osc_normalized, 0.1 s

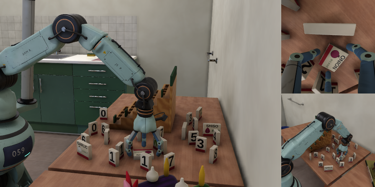R 536 178 848, -8 12 -99, 43 -89 -14, 90, tips 0 -32 147, 53 31 147, -55 32 146. Base. Camera 975 -801 1333, -41 88 -24, 91 42 0

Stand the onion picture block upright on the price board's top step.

[-0.001, -0.005, 0.020, 0.087, 0.046, 0.000, -0.26, 0.000, 0.000, 0.000, 0.000, 0.000, 0.000, 0.000, 0.000, 0.000, 0.000, 0.000, 0.000]
